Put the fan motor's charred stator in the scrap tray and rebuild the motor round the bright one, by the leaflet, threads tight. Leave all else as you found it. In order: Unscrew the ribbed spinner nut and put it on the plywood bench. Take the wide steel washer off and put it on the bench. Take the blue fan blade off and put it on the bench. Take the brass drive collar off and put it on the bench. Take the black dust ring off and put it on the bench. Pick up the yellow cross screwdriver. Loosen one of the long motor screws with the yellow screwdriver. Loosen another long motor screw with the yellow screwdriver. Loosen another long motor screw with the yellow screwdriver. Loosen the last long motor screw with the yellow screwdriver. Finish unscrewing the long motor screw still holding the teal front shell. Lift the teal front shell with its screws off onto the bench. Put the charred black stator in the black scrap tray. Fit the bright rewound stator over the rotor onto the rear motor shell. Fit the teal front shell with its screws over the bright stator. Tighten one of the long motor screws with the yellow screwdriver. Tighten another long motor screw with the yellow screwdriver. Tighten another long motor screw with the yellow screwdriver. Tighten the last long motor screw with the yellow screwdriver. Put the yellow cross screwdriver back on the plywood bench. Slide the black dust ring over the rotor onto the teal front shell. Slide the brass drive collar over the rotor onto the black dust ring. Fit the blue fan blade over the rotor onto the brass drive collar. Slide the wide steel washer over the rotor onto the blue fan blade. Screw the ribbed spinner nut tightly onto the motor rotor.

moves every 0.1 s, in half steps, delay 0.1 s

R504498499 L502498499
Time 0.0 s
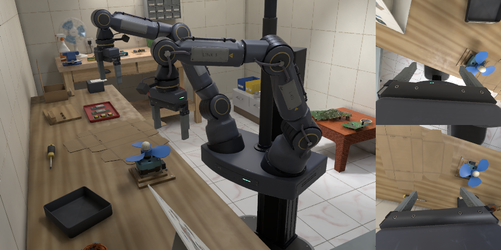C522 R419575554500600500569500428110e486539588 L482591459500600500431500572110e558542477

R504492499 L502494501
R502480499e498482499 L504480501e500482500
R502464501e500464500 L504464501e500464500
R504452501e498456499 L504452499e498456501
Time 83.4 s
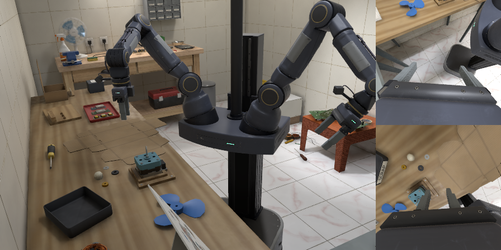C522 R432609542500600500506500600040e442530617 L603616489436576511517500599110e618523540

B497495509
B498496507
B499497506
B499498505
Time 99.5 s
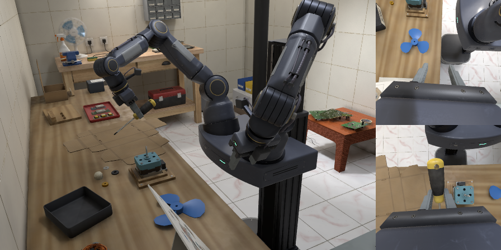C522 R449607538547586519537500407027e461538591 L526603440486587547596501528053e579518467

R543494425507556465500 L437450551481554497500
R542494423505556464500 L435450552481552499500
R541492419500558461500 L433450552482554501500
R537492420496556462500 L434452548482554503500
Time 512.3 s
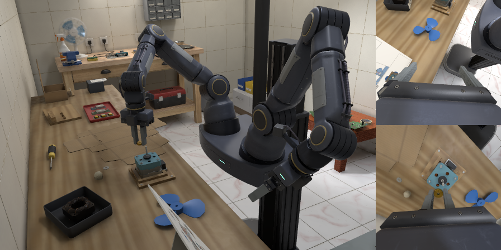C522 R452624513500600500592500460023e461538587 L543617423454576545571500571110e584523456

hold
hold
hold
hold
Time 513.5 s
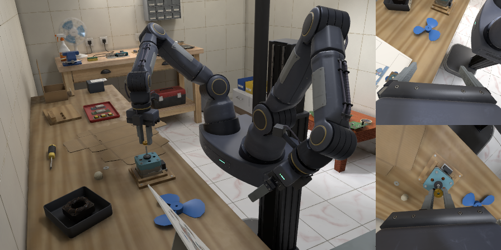C522 R454626514500600500592500460023e460538586 L543617423454576545571500571110e584523456

R501524502
R501532502
R502536501
R503536503
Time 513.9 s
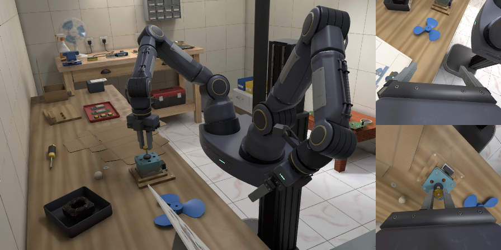C522 R454632514500600500592500461023e458541585 L543617423454576545571500571110e584523456

R501526504
R501516502
hold
hold
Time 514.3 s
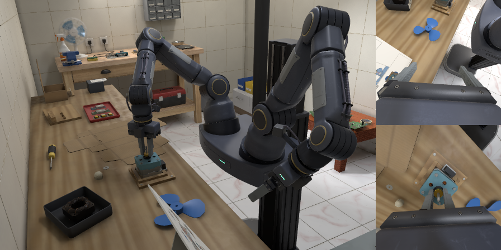C522 R454637514500600500592500461023e457542583 L543617423454576545571500571110e584523456

hold
R501500504500500500512
hold
hold
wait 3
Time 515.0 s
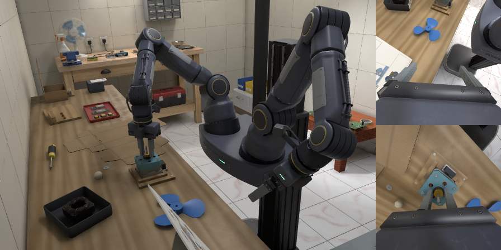C522 R454637514500600500592500461035e457542584 L543617423454576545571500571110e584523456

hold
hold
R501476502500498500500
R502454499500496500500
R510440483498494501500e513486503
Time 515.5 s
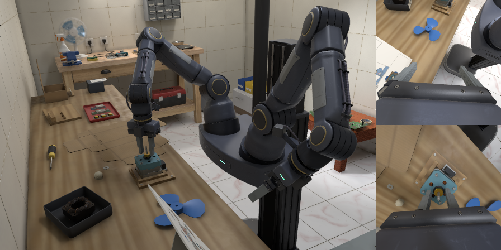C522 R454633514500600500592500462035e459540585 L543617423454576545571500571110e584523456

R520438464498490501517e509492485
R532464438500490500500e500504451
R544494414500490500500e494518419
R548520405500490500500e494530404
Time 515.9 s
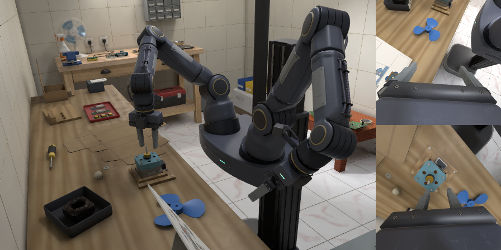C522 R459625504500600500595500468050e460540580 L543617423454577545570501571110e584523456

R548530407500490500500e498536403
R548538407500490500500e504540402
R547540409498490501500e510542402
R547540409498490501500e515544407
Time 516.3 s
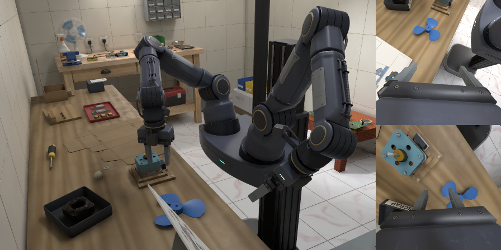C522 R470633480500600501597500476052e460549554 L543617423454577545570500571110e584523456

R546540407498490501500e523548405
R545540410498490501500e532550407
R544542416498492501500e536550416
R531548443498494501500e526546440
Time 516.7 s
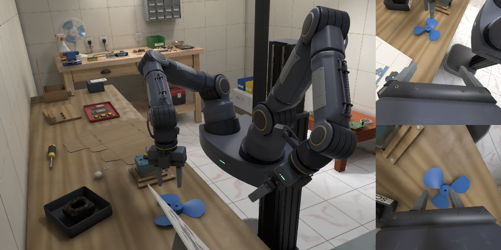C522 R480642460500600501598500483052e467560534 L543617423454577545570500571110e584523456

R512548474e510534468
R502532493e501520487
hold
hold
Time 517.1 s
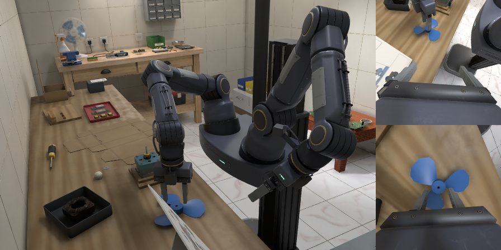C522 R482649457500600500599500484052e468565530 L543617423454576545571500571110e584523456

hold
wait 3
R501514502
R502528501
R501530502
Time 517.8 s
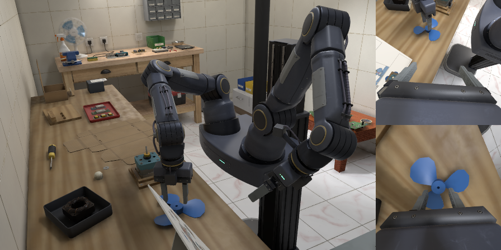C522 R482651457500600500599500484052e468566529 L543617423454576545571500571110e584523456

R501520504
R501510504
hold
hold
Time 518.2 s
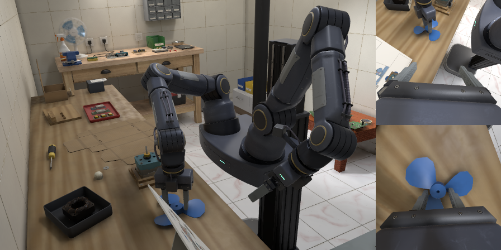C522 R482655457500600500599500484052e468568529 L543617423454576545571500571110e584523456

R501498502500500500493
hold
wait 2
R501498502500500500493
hold
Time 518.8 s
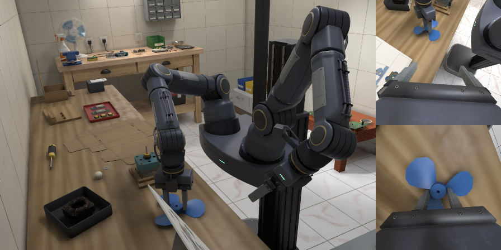C522 R482655457500600500599500484041e468568529 L543617423454576545571500571110e584523456

R501498502500500500493
hold
R501498502498500501493
hold
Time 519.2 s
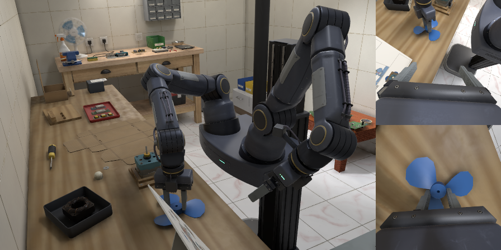C522 R482655457500600500599500484041e468568529 L543617423454576545571500571110e584523456

hold
R501482502
R501464504
R500438506
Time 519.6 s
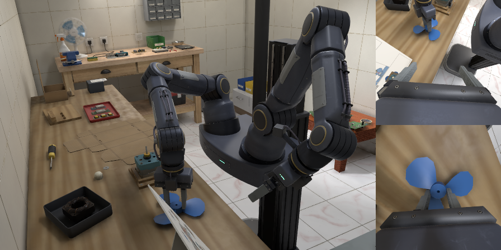C522 R482652457500600500599500484041e468565530 L543617423454576545571500571110e584523456

R495420514e499464521
R486418535e488458540
R475434556
R465442573
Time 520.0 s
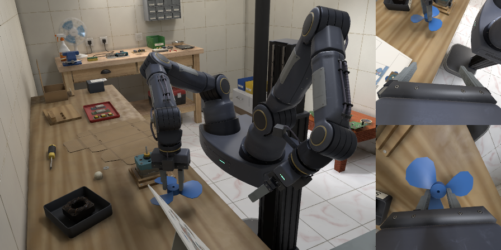C522 R479636463500600499599500484041e465556538 L543617423454576545571500571110e584523456

R461448582502500499500
R460452585
R460452585e480466584
R459456583
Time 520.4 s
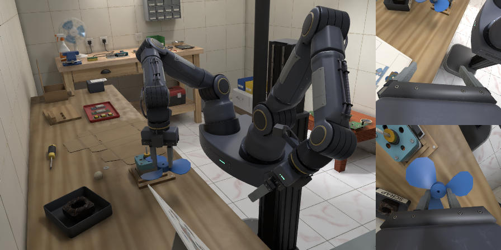C522 R470625481500600500599500484041e461547556 L543617423454576545571500571110e584523456

R458464585
R457476590
R456488592
R457496590e498486581
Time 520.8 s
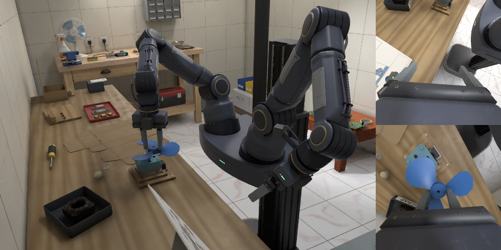C522 R460620500500600500599500484041e460540575 L543617423454576545571500571110e584523456

R462498578e500492570
R470498559
R483498537
R493498520
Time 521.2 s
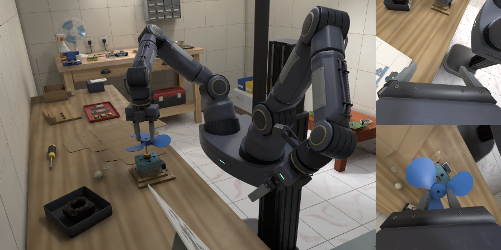C522 R454620512500600500599500484041e460539587 L543617423454576545571500571110e584523456

hold
hold
hold
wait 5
R501508502
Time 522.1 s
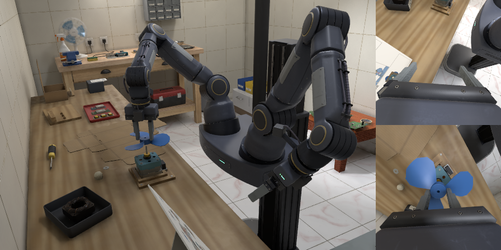C522 R454620513500600500599500484041e461538588 L543617423454576545571500571110e584523456

R502518501
R502520501
R501520502
R501530502
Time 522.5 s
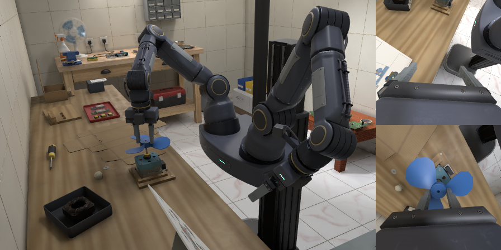C522 R454624513500600500599500484041e459540587 L543617423454576545571500571110e584523456

R501538502
R502532501
R501522502
hold
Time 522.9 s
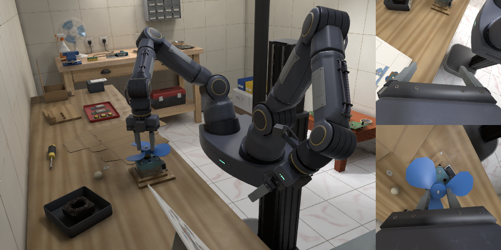C522 R454631513500600500599500484041e457542585 L543617423454576545571500571110e584523456

hold
R503500503
hold
R501500502500500500511
R501500502
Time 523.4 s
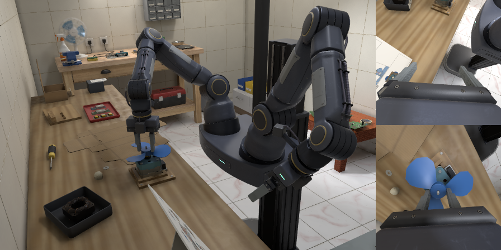C522 R454631513500600500599500484041e457542585 L543617423454576545571500571110e584523456

hold
hold
hold
hold
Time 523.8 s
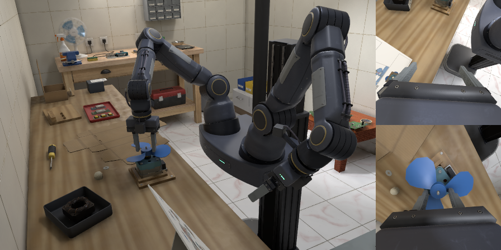C522 R454631513500600500599500484052e457542585 L543617423454576545571500571110e584523456

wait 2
R499474502
R489452507500500500481e511488518
R460458521e503496526
R430482533e493508531
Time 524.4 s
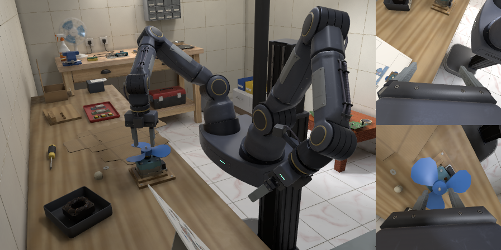C522 R450625514500600500599500484052e458541588 L543617423454576545571500571110e584523456

R413498539e489516528
R406504543e486520526
R406506543e483524521
R410512542
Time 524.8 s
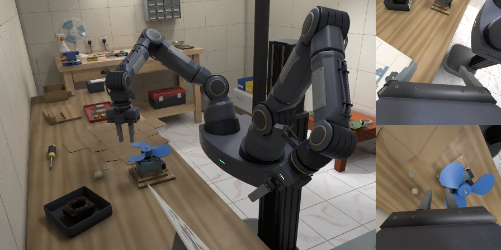C522 R430625522501600500599499484033e455545593 L543617423454576545571501571110e584523456

R417528538
R424546534
R433564530
R446574524
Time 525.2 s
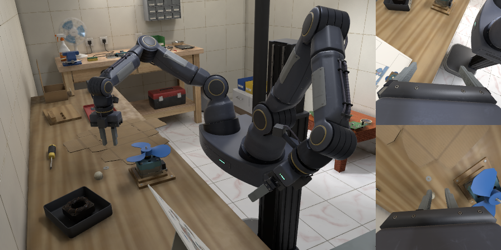C522 R413635529501600500599499484033e450553595 L543617423454576545570500571110e584523456

R463580518
R476578512e477548498
R489562505e483538498
R499542502e489524499
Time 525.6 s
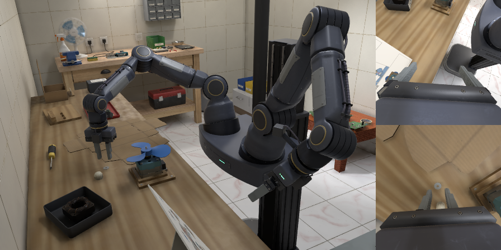C522 R407651532501600500599499484033e445563594 L543617423454577545571500571110e584523456

R502520501
hold
hold
hold
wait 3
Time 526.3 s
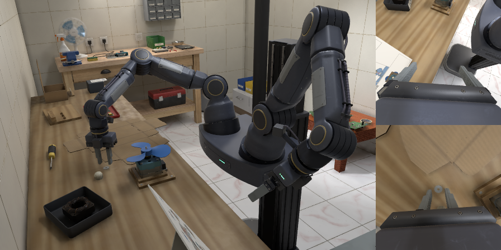C522 R407653532500600500599500484033e445564594 L543617423454576545571500571110e584523456

R500514500
R500528500
R502530499
R502520501
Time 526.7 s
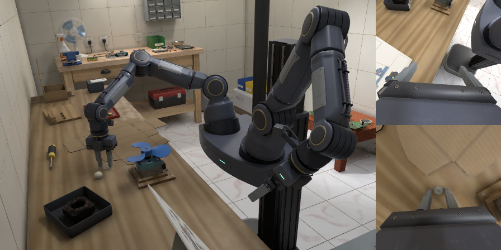C522 R407658532501600500599499484033e444566593 L543617423454576545571500571110e584523456

hold
R501502502
hold
R501502502500500500495
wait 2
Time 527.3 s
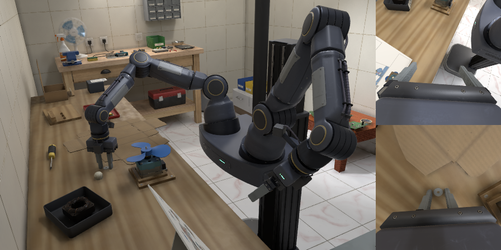C522 R407659532500600500599500484033e444567593 L543617423454576545571500571110e584523456

hold
R501502504500500500495
hold
R501502502500500500495
